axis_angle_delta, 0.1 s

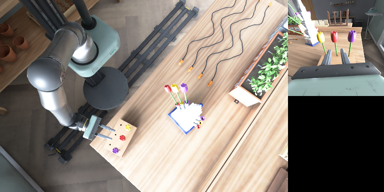R 462 -234 127, 91 33 -23, 34 -94 0, 30. Base. Camera 632 -172 1038, -18 20 -96, 77 64 -1

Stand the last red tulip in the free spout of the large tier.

position: 0.9 0.3 -0.1; rotation: -0.35 -0.30 0.89 0.1
base: 0.0 0.0 0.0
